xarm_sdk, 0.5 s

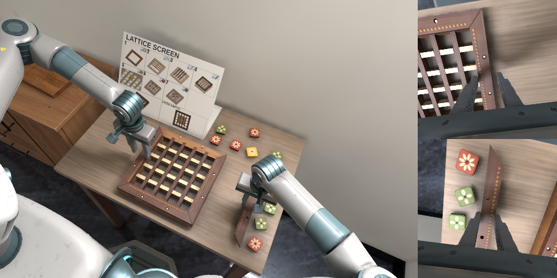R 469 -343 35, 0 0 -100, -3 100 0, 31. L 472 85 63, 0 0 -100, 1 100 0, 45. Base. Camera 98 -303 940, 51 18 -84, 41 -91 5
right.set_servo_cartesian([468.5, -343.4, 35.0, 179.8, -0.2, -178.4])
right.set_gripper_position(207)
left.set_servo_cartesian([472.0, 85.1, 63.1, 179.9, 0.0, 179.7])
left.set_gripper_position(299)
base.move(0.0, 0.0, 0.0)

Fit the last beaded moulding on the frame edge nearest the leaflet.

right.set_servo_cartesian([522.3, -223.6, 85.5, 179.7, -0.3, -143.0])
right.set_gripper_position(140)
left.set_servo_cartesian([514.5, 185.8, 101.5, 179.9, -0.1, 179.7])
